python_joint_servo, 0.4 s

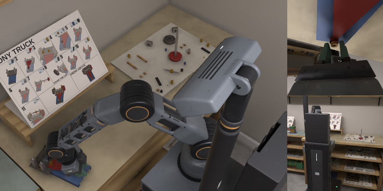R joints -45 40 94 0 64 0, 373 308 51, -21 -22 -95, 70 -71 1, 26. Torso joints 505. Base. Camera -205 616 1186, 43 -49 -76, -75 -66 0
arm.servo_j([-0.782, 0.693, 1.641, -0.008, 1.115, 0.006])
arm.gripper.move(0.026)
torso.move(0.505)
base.move(0.000, 0.000, 0.000)

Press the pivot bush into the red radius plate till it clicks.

arm.servo_j([-0.780, 0.582, 1.800, -0.006, 0.842, 0.004])
